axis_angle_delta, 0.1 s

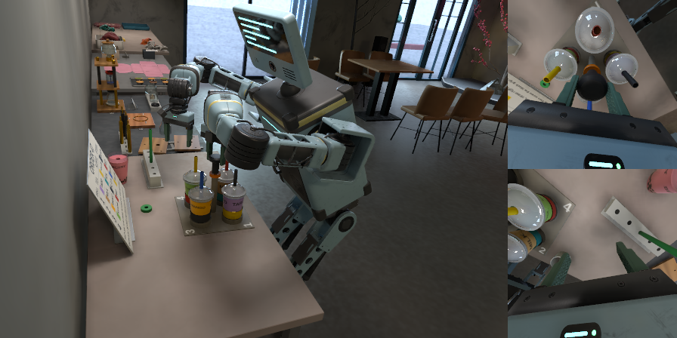R 453 -215 203, 1 0 -100, 75 -66 1, 85. L 364 4 223, -1 0 -100, -54 84 0, 49. Base. Camera 715 1095 784, -37 -81 -46, -93 37 10

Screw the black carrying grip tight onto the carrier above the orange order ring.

right position: 0.0 0.0 0.0
left position: 0.1 0.1 0.1; rotation: -0.01 -0.01 -1.00 26.5; gripper: 4.6
base: 0.0 0.0 0.0
